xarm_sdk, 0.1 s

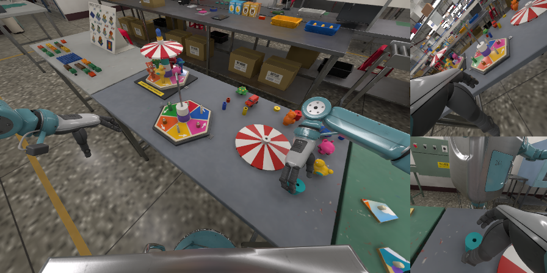R 311 -307 56, -50 -27 -82, -48 88 0, 74, tips 15 2 124, 21 91 125, 4 91 126. L 452 331 110, 0 0 -100, -87 50 0, 96, tips 15 12 123, 21 -106 124, 4 -106 125. Base. Camera 171 -2 484, 61 -2 -79, -3 -100 0
right.set_servo_cartesian([311.4, -307.4, 56.4, 180.0, -34.9, -151.6])
right.set_gripper_position(654)
right.move_thumb(15.3, 2.2, 124.4)
right.move_index(20.8, 90.9, 125.4)
right.move_middle(3.7, 91.3, 125.6)
left.set_servo_cartesian([452.2, 330.8, 110.1, -179.8, -0.2, -119.8])
left.set_gripper_position(850)
left.move_thumb(15.2, 12.0, 123.1)
left.move_index(21.2, -105.7, 124.2)
left.move_middle(4.1, -106.2, 125.3)
base.move(0.0, 0.0, 0.0)

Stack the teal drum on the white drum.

right.set_servo_cartesian([310.4, -307.3, 37.4, 180.0, -34.9, -151.7])
right.set_gripper_position(497)
right.move_thumb(15.3, 13.2, 124.4)
right.move_index(20.9, 79.9, 125.4)
right.move_middle(3.7, 80.3, 125.6)
base.move(0.1, 0.2, 0.0)
